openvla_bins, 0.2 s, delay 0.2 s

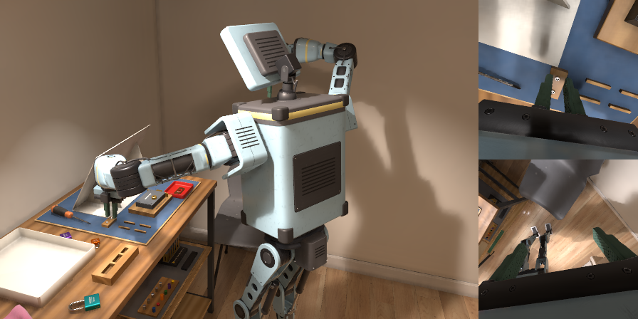R 194 -327 1922, -3 91 40, 78 -23 58, 110. L -507 217 1538, -8 91 42, 98 16 -15, 19. Base. Camera 1728, 3 -91 -40

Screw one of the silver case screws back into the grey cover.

128 128 128 128 128 128 255 128 129 128 128 128 128 45 128 128 128
